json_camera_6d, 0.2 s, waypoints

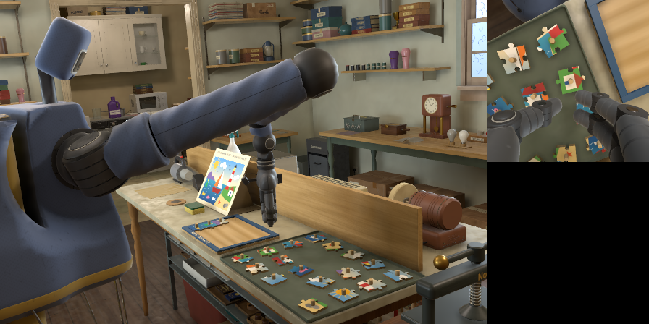R 91 192 1689, 8 97 22, -1 -22 98, 17, tips 0 -20 176, 15 19 178, -15 19 178. Base. Camera 656, -8 -98 -20
{"arm": {"position": [0.091, 0.192, 1.689], "rotation": [-0.996, 0.084, 0.010, -0.009, -0.215, 0.977], "gripper": 0.017, "thumb": [0.000, -0.020, 0.176], "index": [0.015, 0.019, 0.178], "middle": [-0.015, 0.019, 0.178]}, "base": [0.000, 0.000, 0.000]}

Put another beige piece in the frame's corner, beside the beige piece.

{"arm": {"position": [0.121, 0.200, 1.631], "rotation": [-0.994, 0.063, 0.094, 0.079, -0.213, 0.974], "gripper": 0.017, "thumb": [0.000, -0.019, 0.177], "index": [0.015, 0.019, 0.178], "middle": [-0.015, 0.019, 0.178]}, "base": [0.000, 0.000, 0.000]}
